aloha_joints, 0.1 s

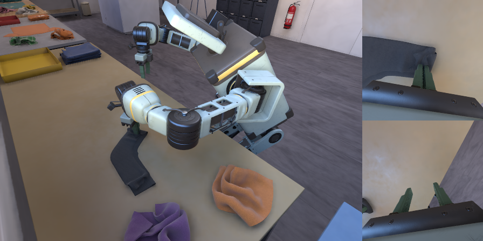R joints 135 45 -79 112 103 -104 -84, 469 -200 134, 1 0 -100, -45 -89 -1, 54. L joints 131 35 -94 98 -82 86 33, 534 148 24, -4 -7 -100, -49 -87 8, 3. Torso joints 277. Base. Camera 461 872 626, -14 -78 -61, -98 17 0
[2.281, 0.615, -1.646, 1.707, -1.424, 1.501, 0.571, 0.03, 2.353, 0.790, -1.376, 1.962, 1.797, -1.808, -1.459, 0.49, 0.277, 0.000, 0.000, 0.000]

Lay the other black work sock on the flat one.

[2.251, 0.643, -1.614, 1.686, -1.369, 1.476, 0.522, 0.10, 2.353, 0.791, -1.376, 1.963, 1.797, -1.808, -1.460, 0.49, 0.277, 0.000, 0.000, 0.000]
